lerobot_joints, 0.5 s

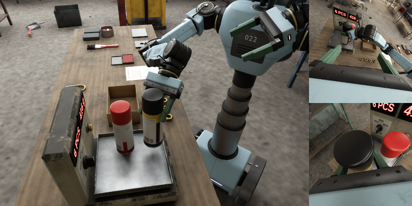R joints 66 24 -52 98 -150 83 45, 622 -107 253, 78 11 -62, 13 -99 -1, 65. L joints 71 20 -25 127 -108 98 37, 393 36 433, 48 -72 -51, -77 -62 16, 110. Torso joints 279. Camera 1009 189 705, -62 -46 -64, -60 80 0
{"right_j1.pos": 65.6, "right_j2.pos": 23.8, "right_j3.pos": -51.6, "right_j4.pos": 97.5, "right_j5.pos": -150.4, "right_j6.pos": 83.0, "right_j7.pos": 45.2, "right_grip.pos": 59, "left_j1.pos": 71.2, "left_j2.pos": 20.2, "left_j3.pos": -24.8, "left_j4.pos": 126.5, "left_j5.pos": -108.2, "left_j6.pos": 97.9, "left_j7.pos": 37.1, "left_grip.pos": 100, "t1.pos": 279.2}

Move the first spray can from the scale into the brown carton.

{"right_j1.pos": 58.3, "right_j2.pos": 43.5, "right_j3.pos": -43.0, "right_j4.pos": 116.9, "right_j5.pos": -140.7, "right_j6.pos": 84.4, "right_j7.pos": 43.6, "right_grip.pos": 52, "left_j1.pos": 71.2, "left_j2.pos": 20.2, "left_j3.pos": -24.8, "left_j4.pos": 126.6, "left_j5.pos": -108.2, "left_j6.pos": 97.9, "left_j7.pos": 37.2, "left_grip.pos": 100, "t1.pos": 279.2}
